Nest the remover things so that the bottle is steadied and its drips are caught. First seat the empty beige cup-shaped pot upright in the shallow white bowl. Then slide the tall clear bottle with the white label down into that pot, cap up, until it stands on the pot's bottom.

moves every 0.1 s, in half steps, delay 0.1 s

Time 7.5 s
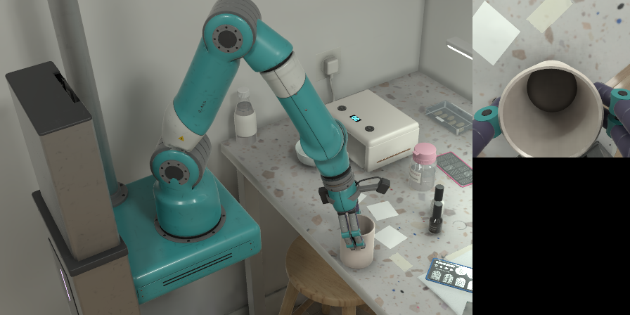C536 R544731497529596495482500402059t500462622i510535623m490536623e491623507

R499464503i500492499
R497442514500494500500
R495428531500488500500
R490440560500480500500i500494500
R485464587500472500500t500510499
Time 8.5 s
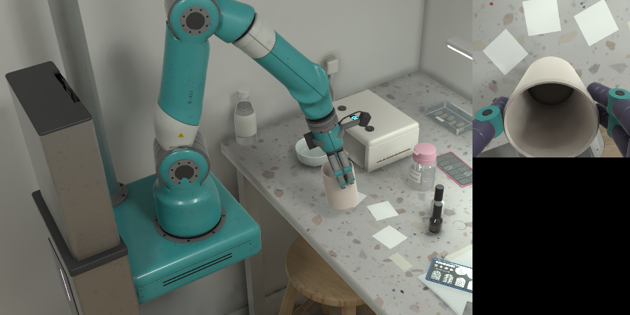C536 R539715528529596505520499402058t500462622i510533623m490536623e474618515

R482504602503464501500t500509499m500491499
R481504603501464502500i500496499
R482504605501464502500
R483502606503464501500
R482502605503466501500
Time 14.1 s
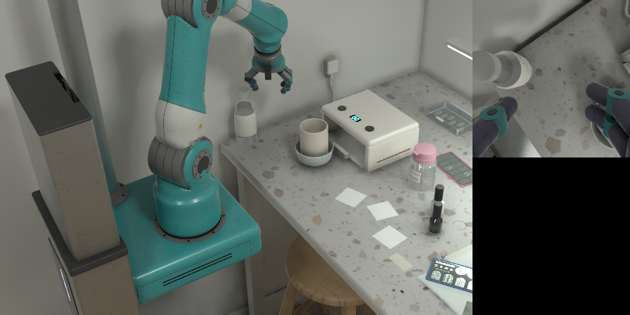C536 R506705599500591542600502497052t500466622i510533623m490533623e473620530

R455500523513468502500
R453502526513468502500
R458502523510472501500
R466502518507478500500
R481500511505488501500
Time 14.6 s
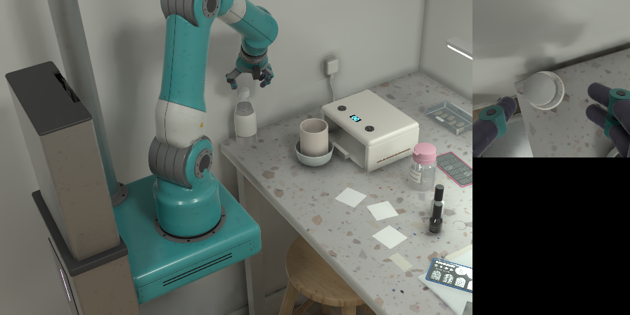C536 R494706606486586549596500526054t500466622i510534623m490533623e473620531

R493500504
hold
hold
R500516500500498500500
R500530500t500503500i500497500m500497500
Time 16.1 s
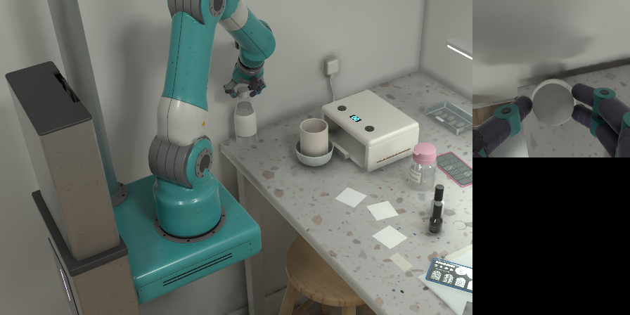C536 R491713607483585550595500532027t500479622i510521623m490520623e475622536

Rt500507498i500495499m500495499
Rt500511496i500492498m500492498
Rm500492497
Rt500511496i500491497m500490497
hold
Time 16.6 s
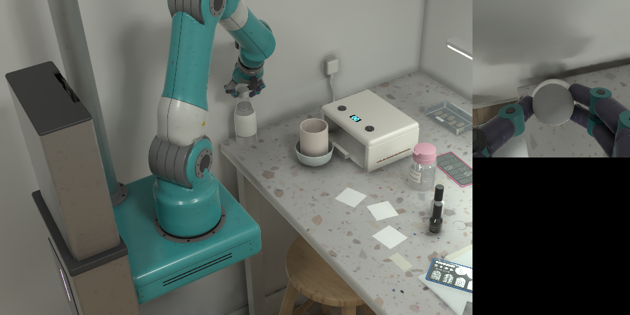C536 R491713607483585550595500532023t500482622i510519623m490519623e475622536

hold
R500484500m500491498
R500466500
R500444500499500498500
R503426498497502499500
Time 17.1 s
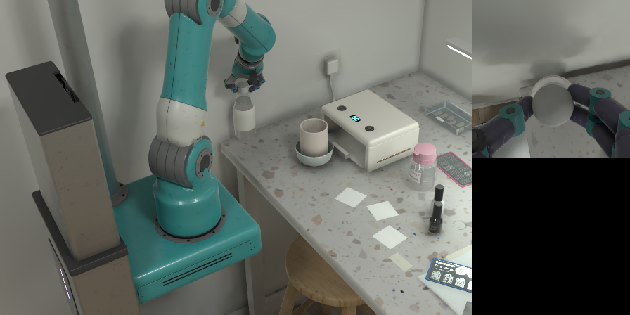C536 R491710608483585550595500532023t500482622i510519623m490519623e474621534

R514416489498508501500
R528414481498514501500
R546424472497520499500
R563442462497528499500
R574464455497532499500
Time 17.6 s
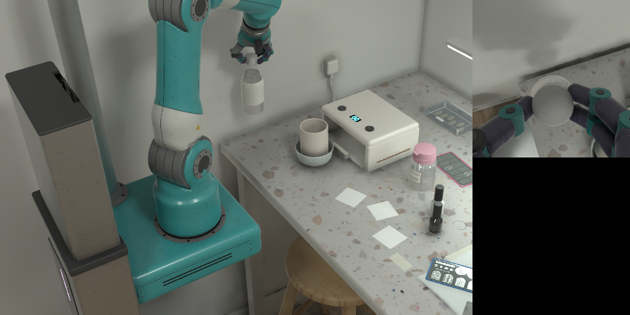C536 R499687602490586550598500520023t500482622i510519623m490519623e469618524

R577482453497534499500
R580494451497536499500
R582500450497536499500
R577504453499532498500
R568504458499530498500
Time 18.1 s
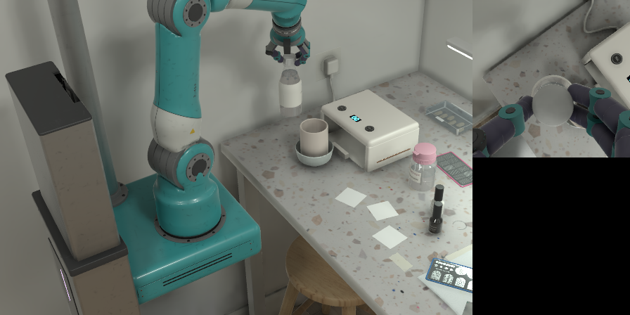C536 R520683589506587550599501487023t500482622i510519623m490519623e468618519

R553502468497522499500
R536502478497514499500
R519502489499508498500
hold
hold
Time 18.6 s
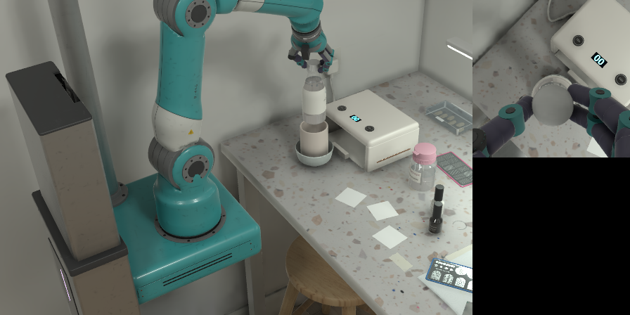C536 R531684582513587547596500473023t500482622i510519623m490519623e471618520

hold
hold
hold
R499508498
R500516496
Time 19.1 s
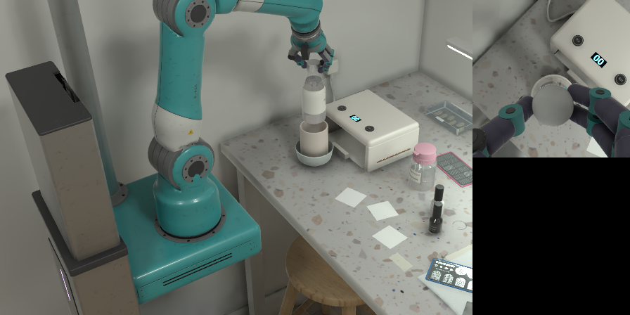C536 R531684582514587547596499473023t500482622i510519623m490519623e471618519

R500518496
R501520497
R501522497
R499524498
R500536500
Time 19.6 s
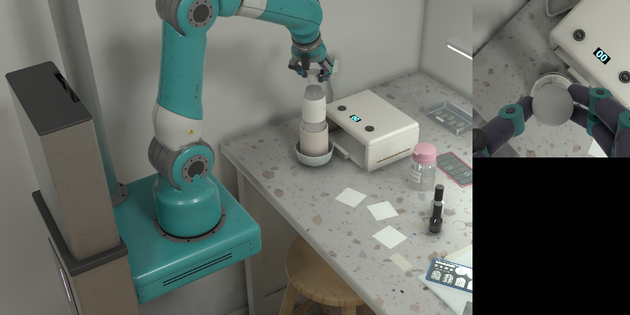C536 R531690582514587547596500473023t500482622i510519623m490519623e472618520

R501548502498500501500
R501554502
R499554503497500499500
R498548501
R500542500
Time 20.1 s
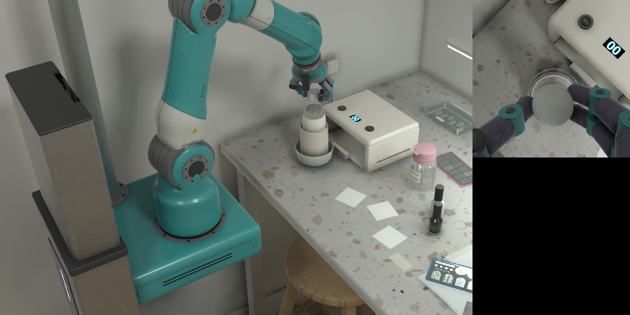C536 R531704582513588546596499473023t500482622i510519623m490519623e477620524

R500530500
R499520498
R499508498
hold
hold
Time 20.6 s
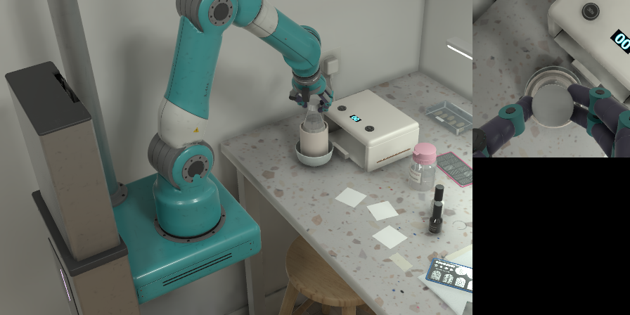C536 R531710582514588546596499473023t500482622i510518622m490518623e480621526

Rt500508498i500494499m500493498
R500504500t500503499i500498499m500498499
Rt500499500i500501500m500501500
Rt500498500i500502500m500502500
Rt500497500i500503500m500504500
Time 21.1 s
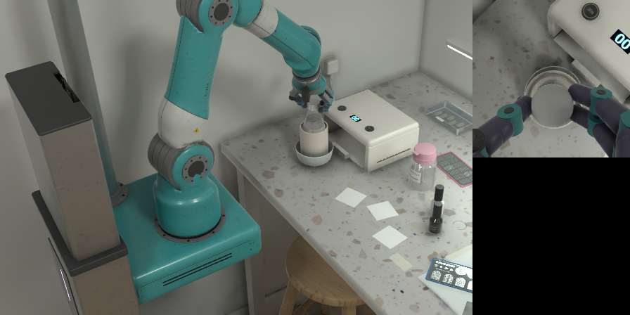C536 R531710582514588546596499473025t500480622i510520623m490519623e480621526

Rt500496500i500504500m500505500
Rt500494500i500506500m500506500
hold
hold
hold
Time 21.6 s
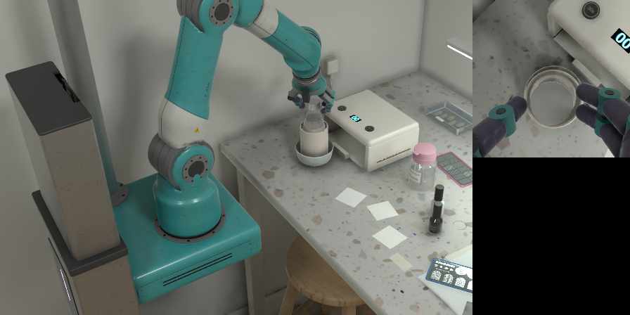C536 R531710582514588546596499473038t500474622i510526623m490526623e480621526

R500496500t500496500i500504500m500504500
R500484500t500490500i500510500m500510500
R500470500t500490500
R499448498
R495430496
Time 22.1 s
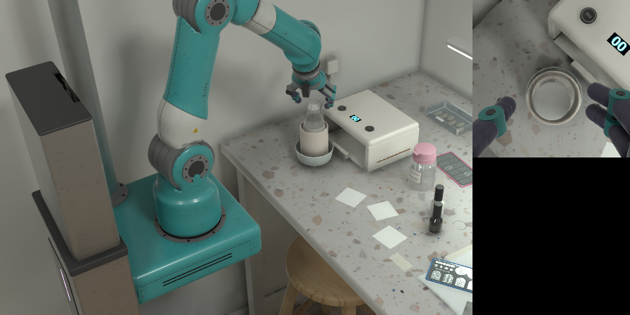C536 R531705582514588546596499473056t500464622i510534623m490534623e479620525

R489422490
R486424485
R487440487
R489460490
R495480496
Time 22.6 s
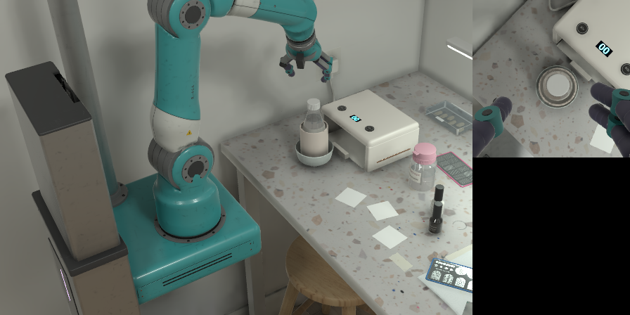C536 R528688579514588546596499473059t500463622i510536623m490536623e469618518

hold
hold
hold
hold
hold
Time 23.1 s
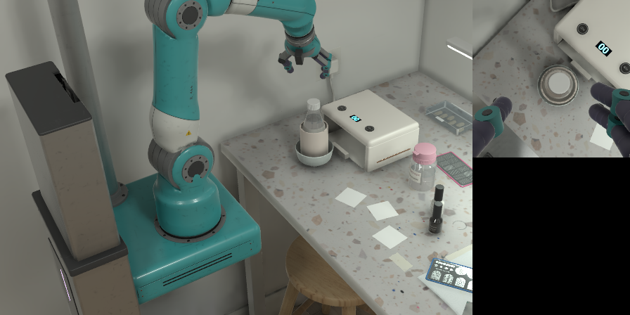C536 R528685579514588546596499473059t500463622i510536623m490536623e468617517

hold
hold
hold
hold
hold
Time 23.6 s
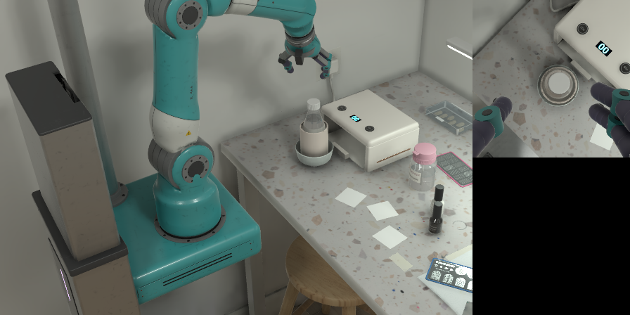C536 R528685579514588546596499473059t500463622i510536623m490536623e468617517

done
